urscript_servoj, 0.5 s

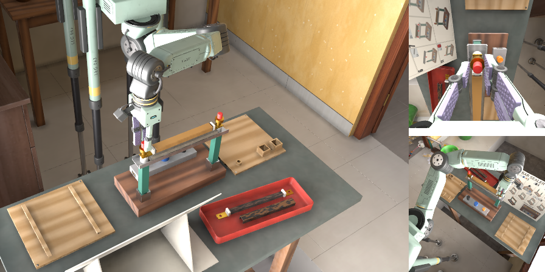R joints -20 116 80 84 64 101 19, 693 -235 276, 0 0 -100, -100 -3 0, 25. Torso joints 620. Base. Camera 1525 -690 1166, -58 46 -67, 55 83 10
servoj([-0.3569, 2.0325, 1.3997, 1.4722, 1.1162, 1.7712, 0.3361])
rq_move(202)
set_torso([0.620])
set_base([0.000, 0.000, 0.0000])

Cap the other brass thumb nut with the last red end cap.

servoj([-0.3534, 2.0491, 1.3877, 1.4499, 1.1043, 1.7911, 0.3447])
rq_move(200)
